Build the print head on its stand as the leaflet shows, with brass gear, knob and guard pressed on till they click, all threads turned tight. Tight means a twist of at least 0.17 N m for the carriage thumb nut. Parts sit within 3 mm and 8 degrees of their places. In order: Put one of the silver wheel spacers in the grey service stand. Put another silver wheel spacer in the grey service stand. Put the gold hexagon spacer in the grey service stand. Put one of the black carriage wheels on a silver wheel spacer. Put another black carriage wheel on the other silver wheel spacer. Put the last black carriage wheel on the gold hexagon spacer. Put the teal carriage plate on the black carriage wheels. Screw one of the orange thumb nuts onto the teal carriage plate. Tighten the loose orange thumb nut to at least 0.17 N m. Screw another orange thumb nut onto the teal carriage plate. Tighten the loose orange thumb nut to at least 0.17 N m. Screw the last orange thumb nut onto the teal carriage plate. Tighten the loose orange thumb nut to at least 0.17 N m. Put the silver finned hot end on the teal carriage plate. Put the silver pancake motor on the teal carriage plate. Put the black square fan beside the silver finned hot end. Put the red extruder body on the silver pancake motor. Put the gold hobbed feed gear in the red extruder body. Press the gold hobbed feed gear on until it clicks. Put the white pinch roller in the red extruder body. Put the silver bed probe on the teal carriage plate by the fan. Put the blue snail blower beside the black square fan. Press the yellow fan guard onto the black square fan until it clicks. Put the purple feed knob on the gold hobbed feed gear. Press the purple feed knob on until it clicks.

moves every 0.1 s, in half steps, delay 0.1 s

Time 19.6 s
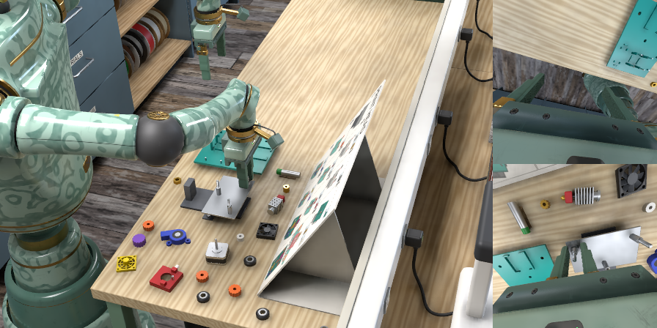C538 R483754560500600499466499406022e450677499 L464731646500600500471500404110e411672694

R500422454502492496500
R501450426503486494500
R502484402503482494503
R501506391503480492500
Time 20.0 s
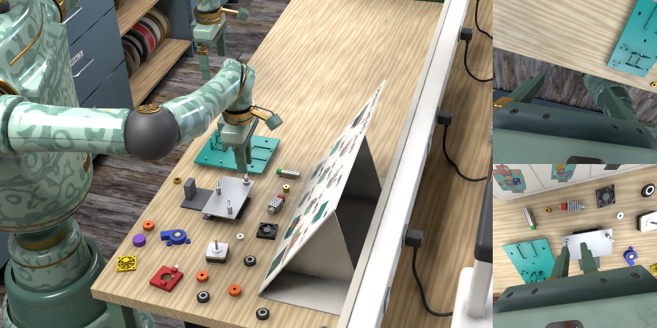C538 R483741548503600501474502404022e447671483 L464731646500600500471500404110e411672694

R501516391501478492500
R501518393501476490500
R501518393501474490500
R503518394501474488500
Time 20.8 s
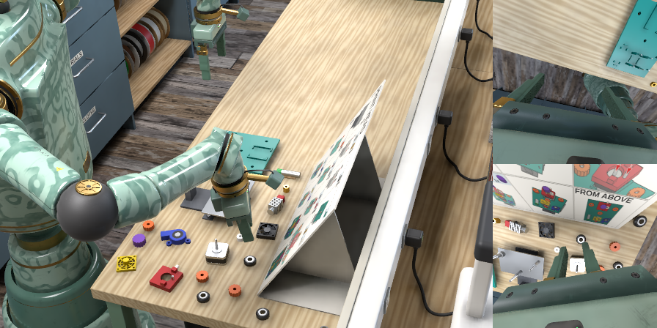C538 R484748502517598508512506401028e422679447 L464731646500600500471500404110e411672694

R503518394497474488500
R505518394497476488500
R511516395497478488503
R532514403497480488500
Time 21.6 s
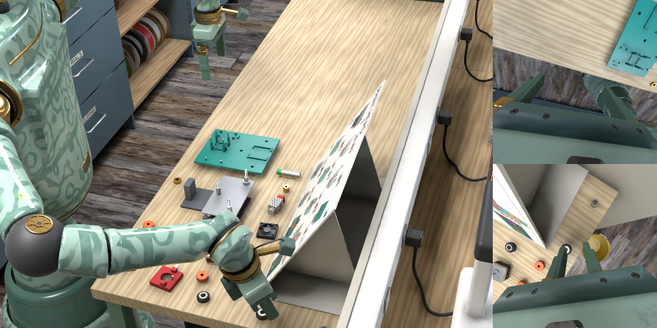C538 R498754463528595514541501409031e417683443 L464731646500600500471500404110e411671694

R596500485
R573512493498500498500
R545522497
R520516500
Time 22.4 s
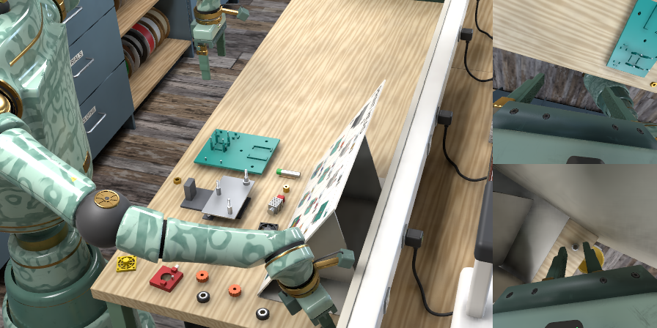C538 R518758460529595514543500410031e432688458 L464731646500600500471500404110e411672694

hold
hold
R498498502
hold
hold
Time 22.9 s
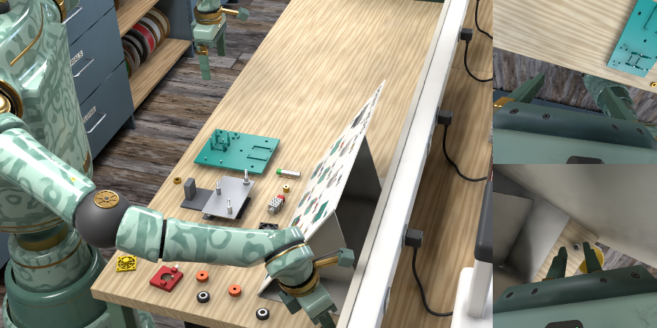C538 R518758460529595513543500410031e432688458 L464731646500600500471500404110e411672694

hold
R500514500
R502530500
R502534500
R500526500
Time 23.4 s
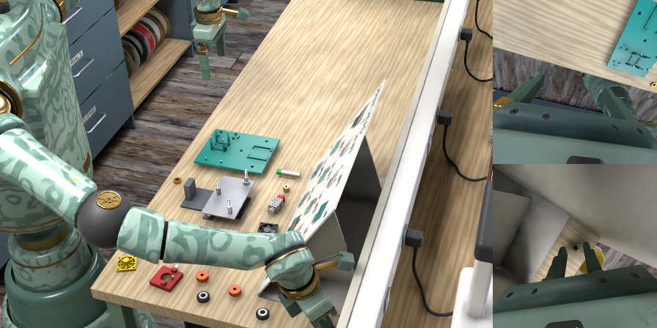C538 R518761460529595514543500410031e432690460 L464731646500600500471500404110e411672694

R498514500
hold
hold
R500498500500500500479
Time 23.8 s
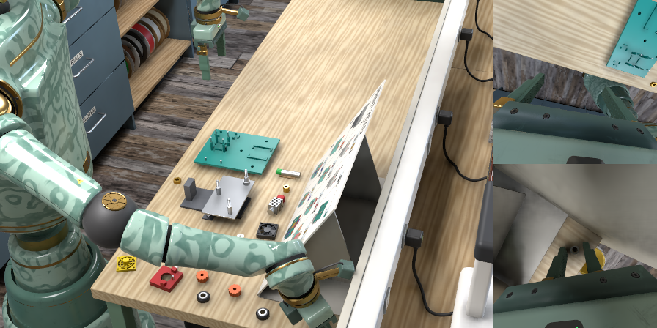C538 R518765460529595514543500410031e433692462 L464731646500600500471500404110e411672694

hold
hold
hold
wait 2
R492478501
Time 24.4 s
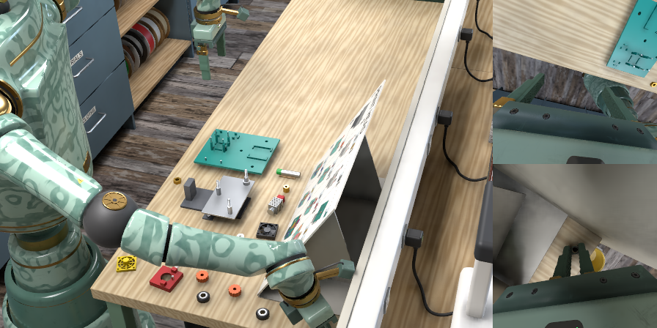C538 R518765460529595514543500410015e433692462 L464731646500600500471500404110e411672694

R479458504
R449464506
R418486512e425472419
R401496518e420472424
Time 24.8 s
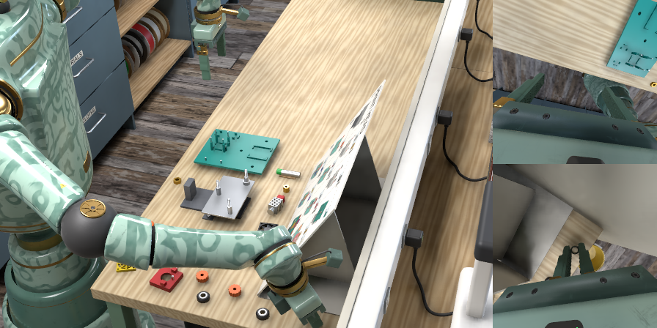C538 R511759461530595513542499409015e427688453 L464731646500600500471500404110e411672694

R396498526
R402494543
R414490560
R436484579
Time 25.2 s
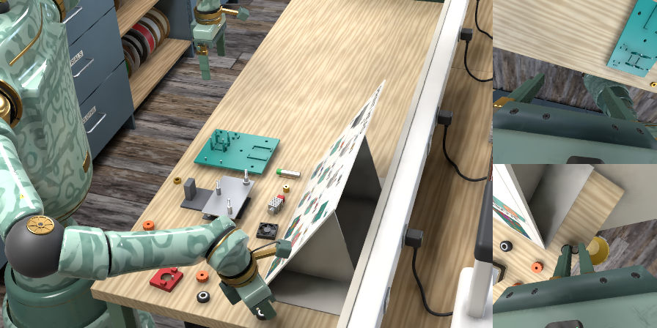C538 R488757470530594513542499409015e408682437 L464731646500600500471500404110e411671694

R459480594
R474478602
R481478605
R484476603
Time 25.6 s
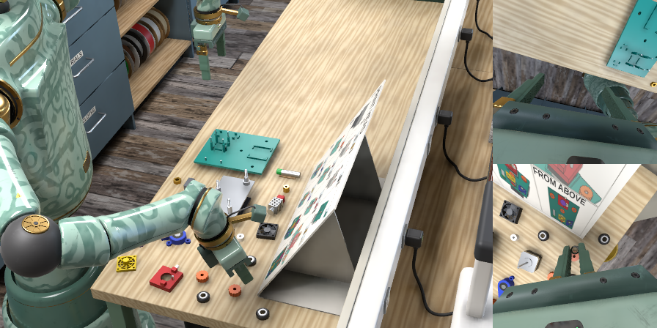C538 R481753491530595513542499409015e411681439 L464731646500600500471500404110e411671694

R482476603e547494530
R482476603
R484476603
R484476603
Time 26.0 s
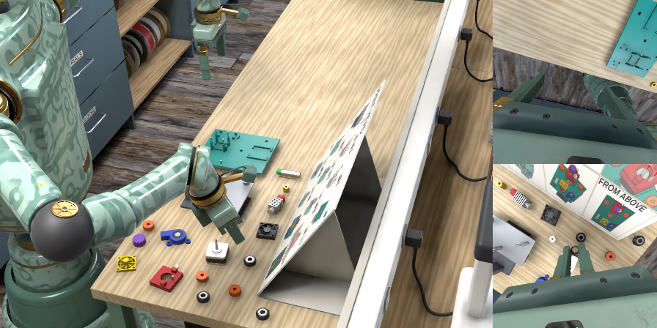C538 R478747513530595513543499409015e422681447 L464731646500600500471500404110e411671694

R484476601
R485478593
R487484579
R492502553
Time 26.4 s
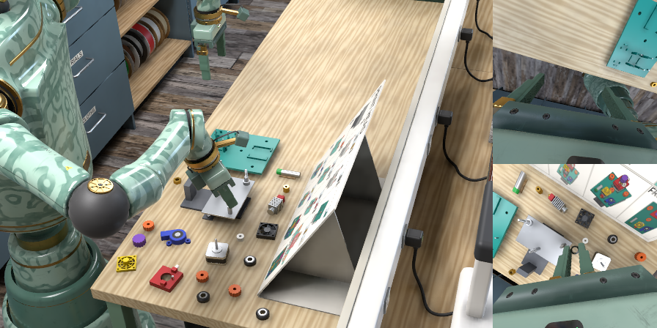C538 R475743533530595513542499409015e433680458 L464731646500600500471500404110e411671694

R495520528
R497518510
hold
hold
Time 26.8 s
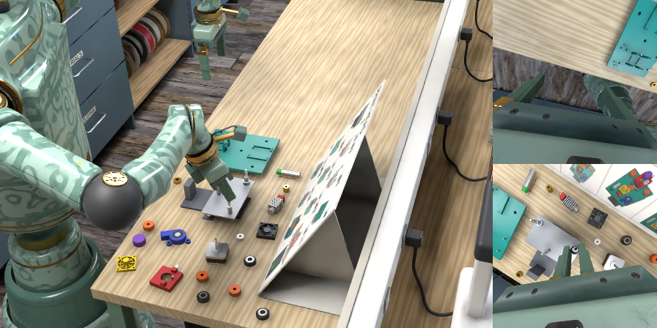C538 R474746536530595513543499410015e435682461 L464731646500600500471500404110e411671694

hold
hold
R498502498
R498504500
R500508500
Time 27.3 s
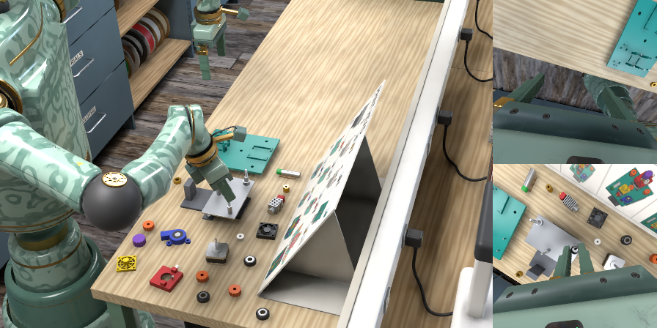C538 R474746536530595513543499410015e435682461 L464731646500600500471500404110e411671694

R500510500
R500510500
R498510500
R498510500
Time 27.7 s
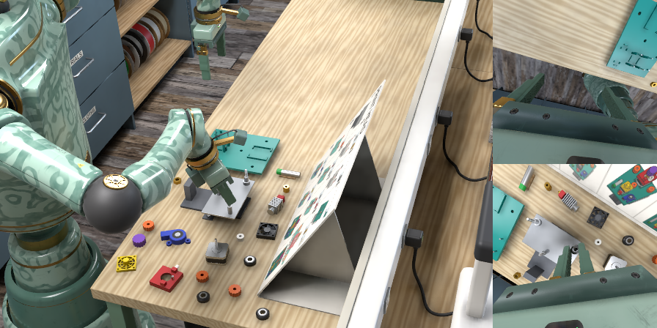C538 R474749536530595513543500410015e435683461 L464731646500600500471500404110e411671694

R500510500
R500510500
R498510500
R498510500
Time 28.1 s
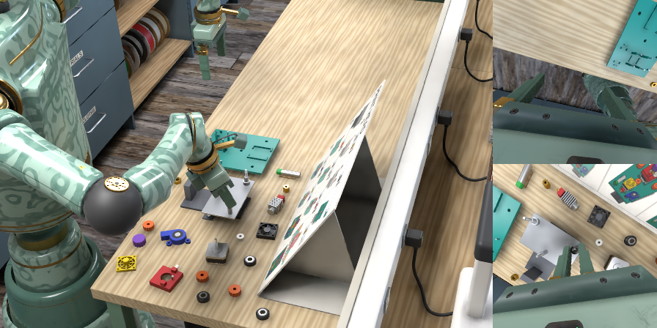C538 R474751536530595513543499410015e435685462 L464731646500600500471500404110e411671694

R500510500
R500510500
R498510500
R498510500
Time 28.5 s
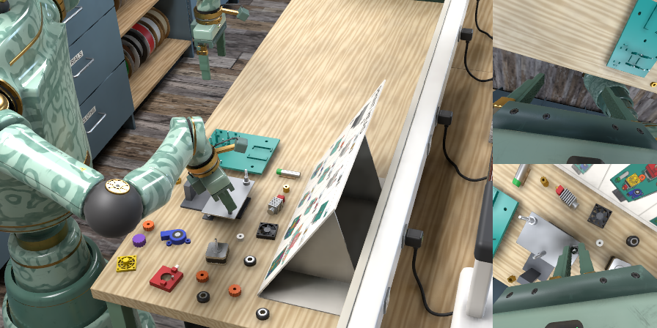C538 R474754536530595513543499410015e435686462 L464731646500600500471500404110e411671694

R498510500
R500510500
R500510500
R498510498
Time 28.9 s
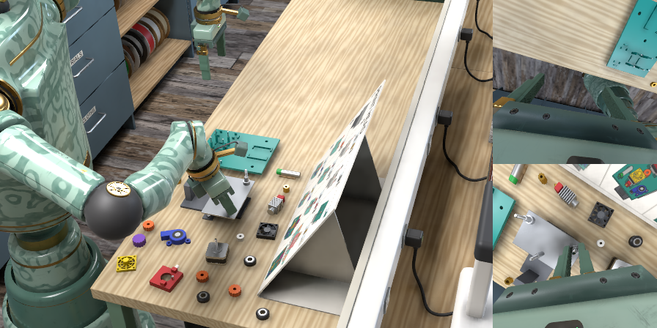C538 R474756536530595513543499410015e435687462 L464731646500600500471500404110e411671694

R498508498
hold
hold
hold
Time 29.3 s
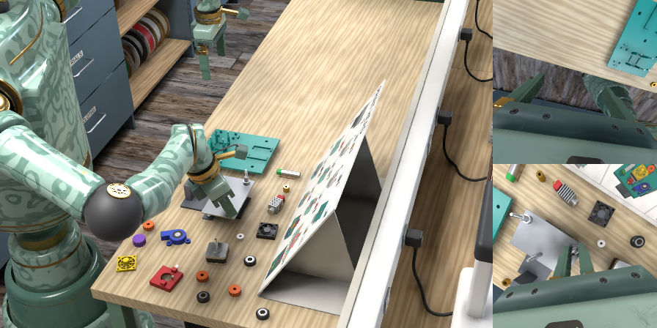C538 R474757536530595514543500410015e434688462 L464731646500600500471500404110e411671694

R498500500500500500510
R498500500500500500507
hold
hold
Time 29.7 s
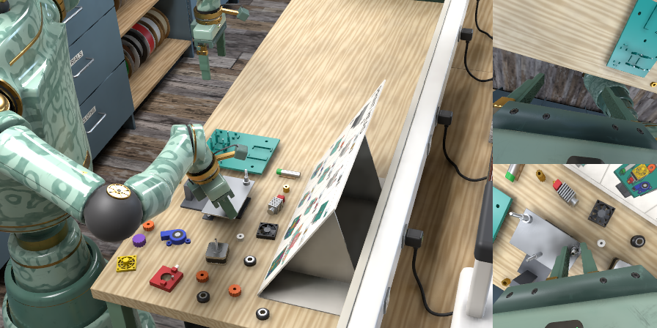C538 R474757536530595514543500410022e434688462 L464731646500600500471500404110e411671694

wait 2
R500472500
R498444502
R491426511498500502500e514448504
R479422526497500506503
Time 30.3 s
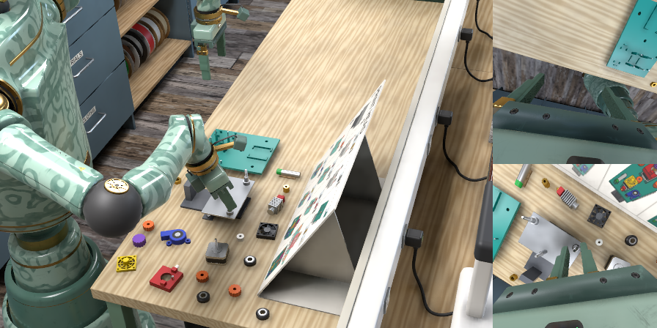C538 R473747537530595513543499410022e436682462 L464731646500600500471500404110e411671694

R460442548497502512500
R446470564494502515500
R437494573492502517500
R435508575492502519505
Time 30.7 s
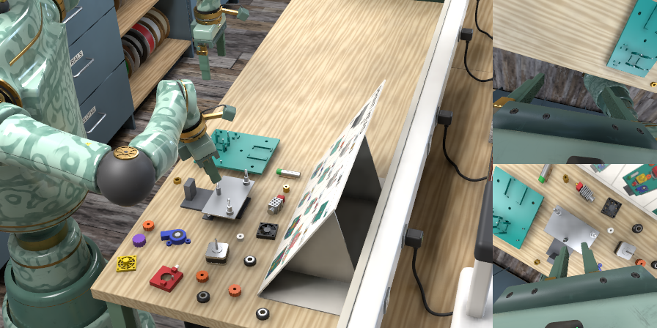C538 R465739547522597510542500409025e441676469 L464731646500600500471500404110e411671694

R435514575492502519500
R435514575492502519500
R435516575492500517500
R439524571494500517503
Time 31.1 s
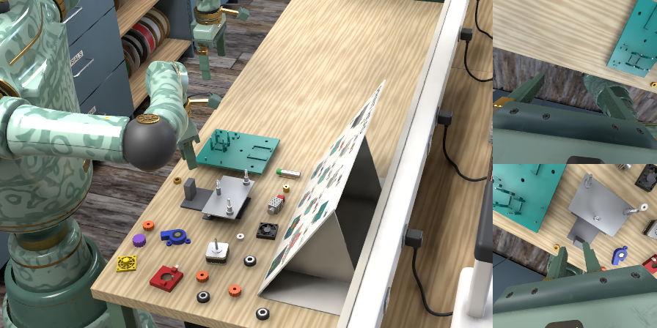C538 R449743565507600502540499409030e449673493 L464731646500600500471500404110e411671694

R453544555496502514500
R467562536497502508500
R482564516500500504500
R495550505
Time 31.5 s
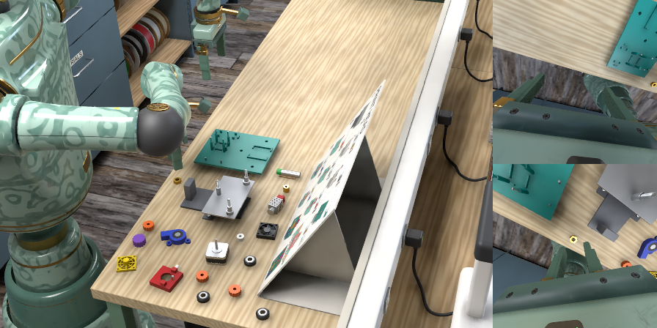C538 R442754574500600499540499408033e449681505 L464731646500600500471500404110e411671694

R500528500
hold
hold
hold
R500516498
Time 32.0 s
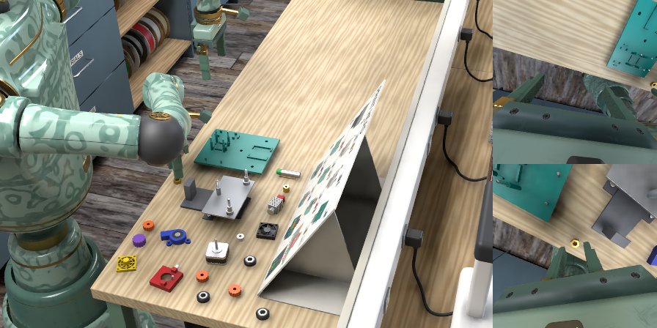C538 R442758574500600499540500408033e449684505 L464731646500600500471500404110e411671694

R500532498
R500534500
R498526500
R498514500e496518500
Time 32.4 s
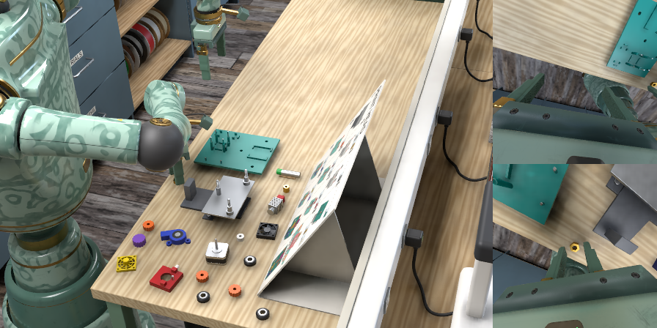C538 R442763574500600499540500408033e448687505 L464731646500600500471500404110e411671694

hold
hold
hold
R500500498500500500478
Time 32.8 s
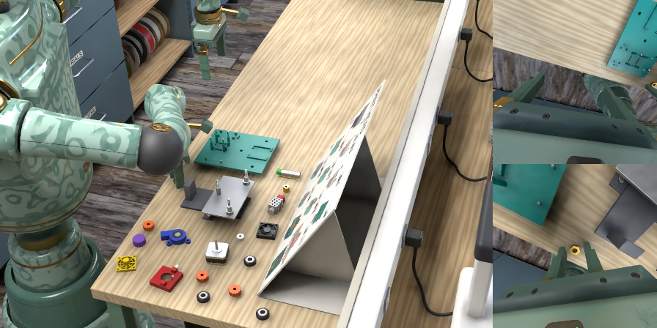C538 R442765574500600500540500408033e448690505 L464731646500600500471500404110e411671694

hold
hold
hold
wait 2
R498476500
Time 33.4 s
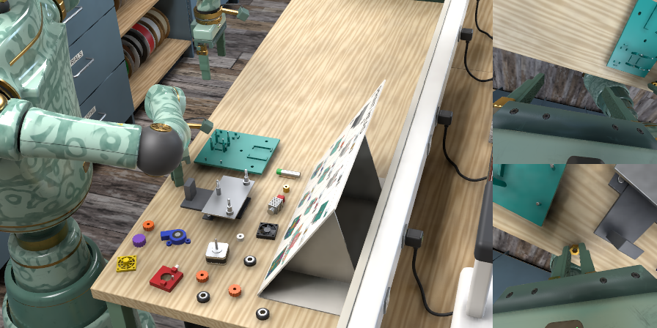C538 R442765573500600500540500408017e448690505 L464731646500600500471500404110e411671694

R500452500
R509432493500506500500
R522426481500512500500
R541436463500520500500
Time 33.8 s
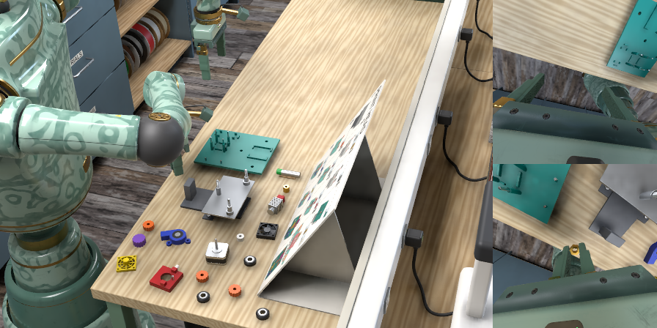C538 R443754572500600500537500407017e449683503 L464731646500600500471500404110e411671694

R559452449500528502500
R570468440500534502500
R574478436498534500500
R569484442498530498500
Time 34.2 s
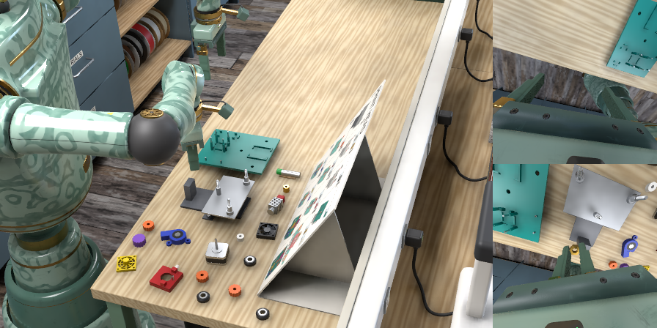C538 R458745560499600500514500401017e448673490 L464731646500600500471500404110e411671694

R558490451500522500500
R536508466500514500500
R518522482
R507518495
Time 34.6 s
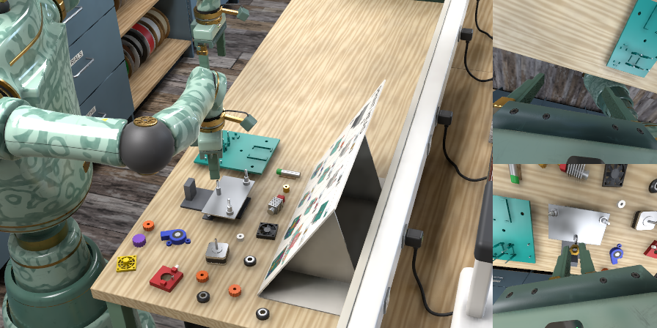C538 R467746552499600499502499400017e447674485 L464731646500600500471500404110e411671694

hold
R498500500
hold
hold
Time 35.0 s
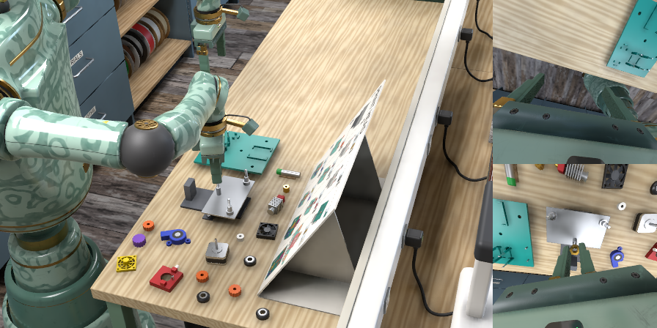C538 R468747552500600499502499400017e447674485 L464731646500600500471500404110e411671694

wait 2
R498500500500502500500
R498504500
R498508500
R500510500
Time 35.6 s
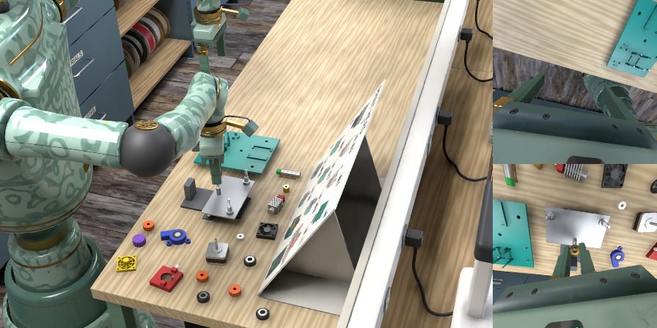C538 R467748552500600499501499400017e447675485 L464731646500600500471500404110e411671694

R500510500
R500510500
R500510500
R498510500
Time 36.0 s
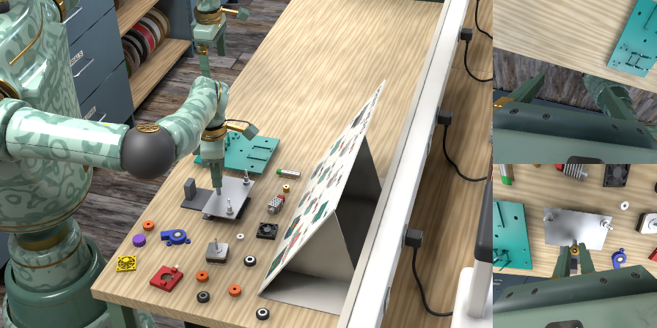C538 R468750552500600499501499400017e447677486 L464731646500600500471500404110e411671694

R498510500
R498510500
R500510500
R500510500
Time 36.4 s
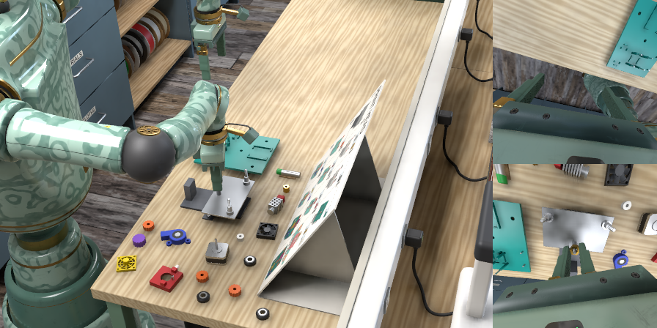C538 R467753552500600499501499400017e447678486 L464731646500600500471500404110e411671694

R500510500
R498510500
R498510500
R500510500
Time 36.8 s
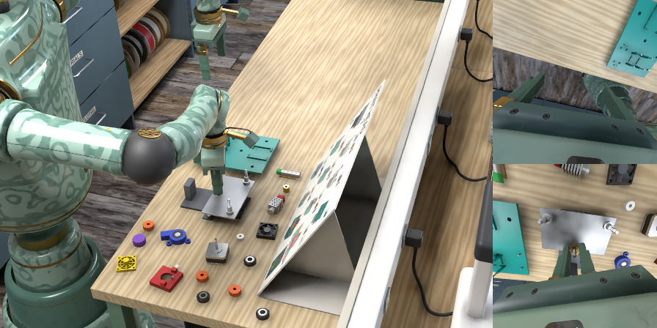C538 R467755552500600499501499400017e447679486 L464731646500600500471500404110e411671694

R500510500
R498510500
R498510500
R500508500
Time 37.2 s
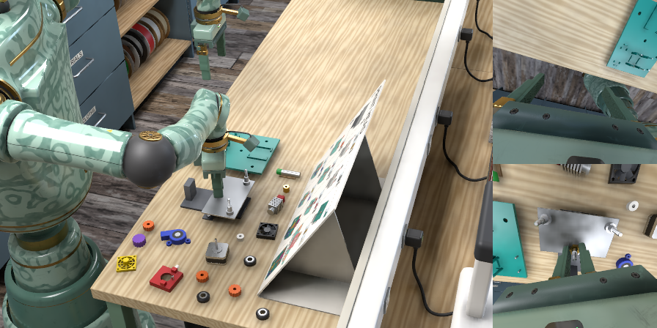C538 R467758552500600499501499400017e447681486 L464731646500600500471500404110e411671694

hold
hold
R498500500500500500510
R498500500500500500506
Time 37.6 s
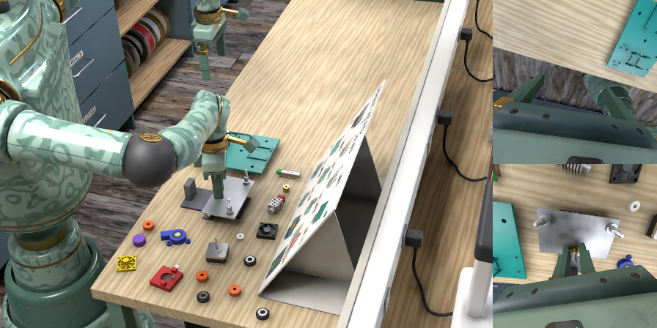C538 R467758552500600499501499400018e447682486 L464731646500600500471500404110e411671694

hold
hold
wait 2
R500468498
R501438494
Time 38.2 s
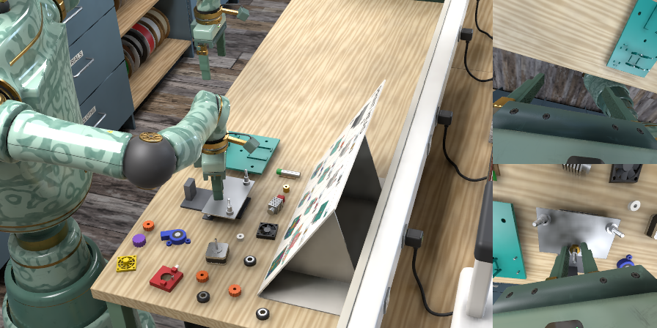C538 R467758552499600499501499400023e447682486 L464731646500600500471500404110e411671694

R503420478500496498500e496456469
R505422454500490498503
R509452425500482498500
R514486403502478498504
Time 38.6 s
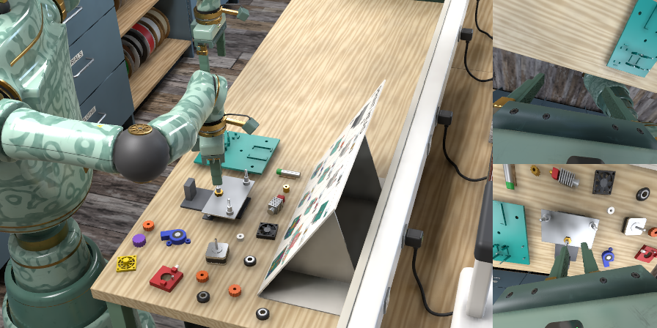C538 R469741543501600500508500400026e444672476 L464731646500600500471500404110e411672694

R515512393502476498500
R515520391502472496503
R515520393500470496500
R515520393500470496500
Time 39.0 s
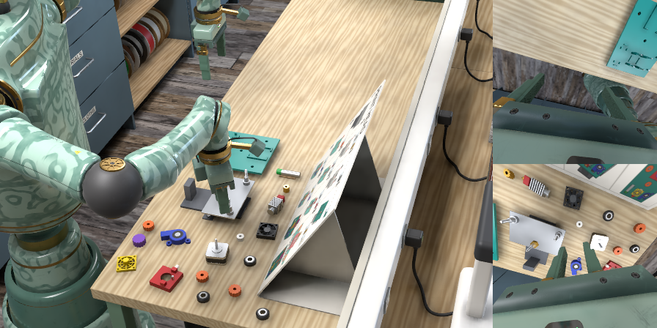C538 R472745520503600503528502404031e433676458 L464731646500600500471500404110e411672694

R515522393501470494500
R515522395501470494505
R517520395501470494500
R517520395501472494500
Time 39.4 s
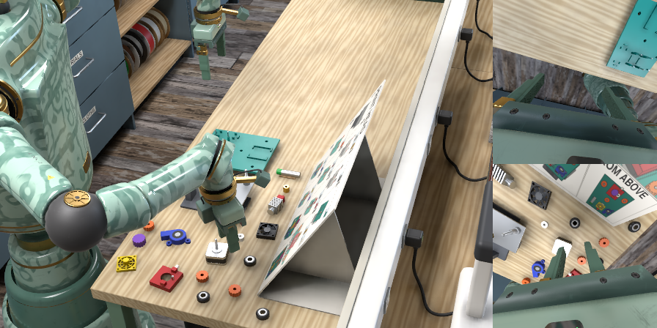C538 R475749500505600505546502411036e424679448 L464731646500600500471500404110e411672694

R519520393501474494500
R526518398501478494505
R544514415498484496500
R560512433498488498500
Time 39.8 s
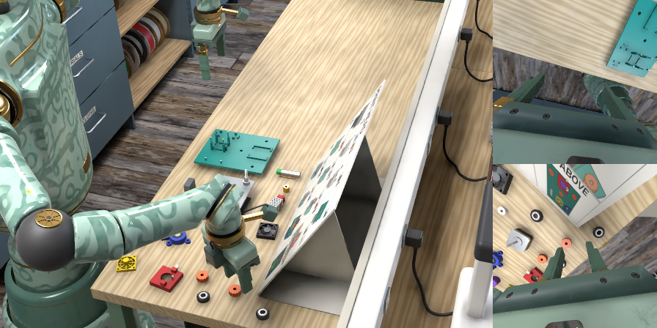C538 R482753476508599507562501422041e415682441 L464731646500600500471500404110e411672694

R555518460
R539524480
R519516494
hold
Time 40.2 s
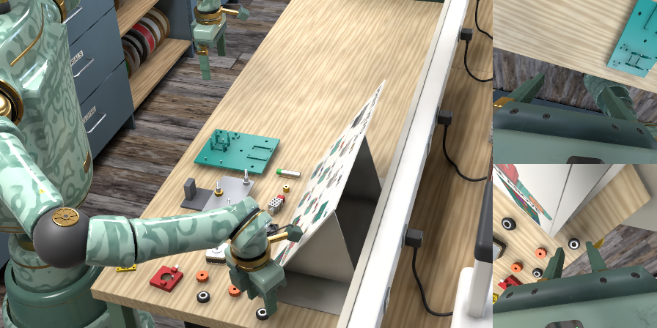C538 R491757470508599507564501424041e420685445 L464731646500600500471500404110e411672694

hold
hold
R496518503
R492536503
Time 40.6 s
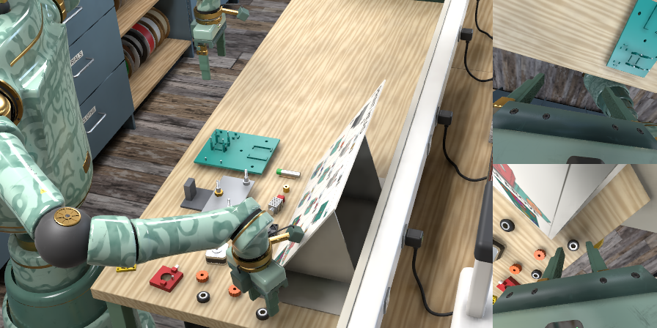C538 R491759470508599507564500423041e419685445 L464731646500600500471500404110e411672694

R492538503
R498528502
R500514500
hold
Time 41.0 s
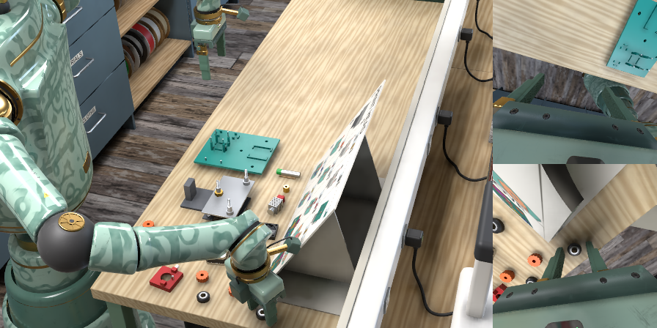C538 R490765471508599507564500423041e420688446 L464731646500600500471500404110e411672694

R498500500
R498500500500500500479
hold
hold
hold
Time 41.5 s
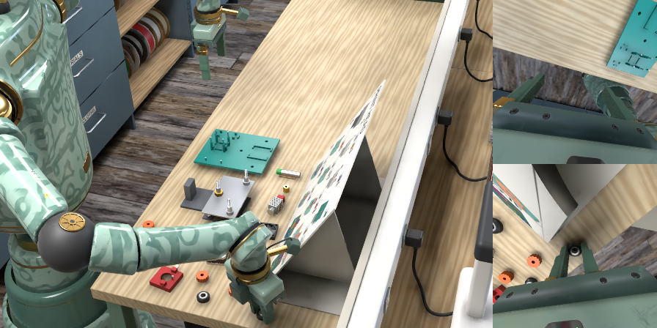C538 R490765471508599507564500423024e420688446 L464731646500600500471500404110e411672694

hold
R498498500500498500495
hold
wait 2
R496480503
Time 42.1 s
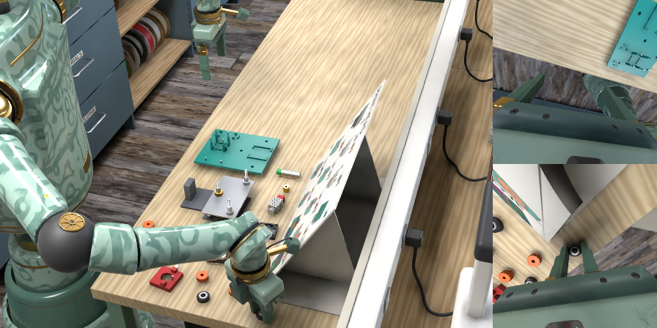C538 R490765471508599507565500424024e420688446 L464731646500600500471500404110e411672694

R485462508
R461464522500502500500
R441478537e469478474
R446482562500504500500
